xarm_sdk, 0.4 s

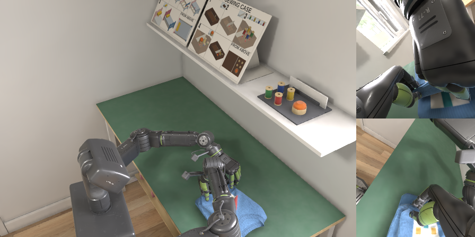R 432 140 85, -1 -25 -97, 9 96 -25, 3, tips 14 34 125, 21 51 126, 4 53 125, -13 50 122, -28 49 110. L 557 161 84, 12 -22 -97, -44 86 -25, 1, tips 15 -35 124, 22 -52 126, 1 -50 127, -12 -47 122, -28 -49 109. Base. Camera 51 -816 1239, 23 77 -59, 94 -33 -6
right.set_servo_cartesian([432.0, 140.0, 85.5, -165.3, 0.6, 175.0])
right.set_gripper_position(27)
right.move_thumb(14.1, 33.7, 124.7)
right.move_index(21.3, 50.7, 125.8)
right.move_middle(3.7, 52.8, 124.8)
right.move_ring(-12.5, 50.3, 122.2)
right.move_little(-27.7, 49.0, 109.6)
left.set_servo_cartesian([556.5, 161.1, 84.4, -165.2, 0.3, -152.7])
left.set_gripper_position(9)
left.move_thumb(14.8, -35.2, 124.3)
left.move_index(21.6, -52.4, 126.3)
left.move_middle(1.4, -50.1, 127.1)
left.move_ring(-12.1, -46.8, 121.7)
left.move_little(-28.0, -49.4, 109.3)
base.move(0.0, 0.0, 0.0)

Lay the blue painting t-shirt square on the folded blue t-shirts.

right.set_servo_cartesian([426.0, 158.9, 73.9, -161.5, 0.4, 174.7])
right.set_gripper_position(0)
right.move_thumb(19.6, 72.7, 105.1)
right.move_index(18.3, 28.6, 114.7)
right.move_middle(4.9, 43.8, 120.4)
right.move_ring(-11.9, 43.9, 119.4)
right.move_little(-27.9, 49.0, 109.7)
left.set_servo_cartesian([553.3, 180.9, 73.2, -161.6, 0.2, -152.7])
left.set_gripper_position(0)
left.move_thumb(19.5, -72.0, 106.0)
left.move_index(18.6, -27.8, 113.8)
left.move_middle(5.5, -37.0, 119.8)
left.move_ring(-12.1, -47.0, 121.8)
left.move_little(-27.9, -49.3, 109.3)
base.move(0.0, -0.1, 0.0)
